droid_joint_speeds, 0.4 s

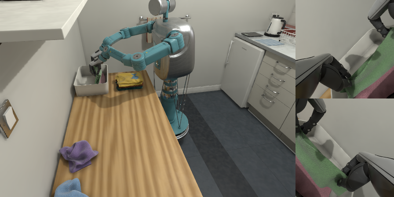R joints 82 28 -81 86 38 -65 61, 642 -113 124, 10 1 -99, 99 8 10, 4, tips 14 29 124, 21 48 125, 4 49 127. L joints 80 20 -76 80 37 -68 56, 649 72 134, 10 0 -99, -99 12 -10, 1, tips 14 -32 125, 22 -48 125, 4 -48 126. Torso joints 275. Base. Camera 555 1406 772, -19 -80 -56, -97 23 0

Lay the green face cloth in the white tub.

[0.00, -0.10, -0.07, -0.23, -0.01, 0.17, -0.03, 1.00, 0.000, 0.000, 0.000, 0.000, 0.000, 0.000, 0.000, 0.000, 0.000, -0.06, -0.03, 0.00, -0.21, -0.01, 0.20, -0.10, 0.99, 0.000, 0.000, 0.000, 0.000, 0.000, 0.000, 0.000, 0.000, 0.000, 0.000, 0.000, 0.000, 0.000]
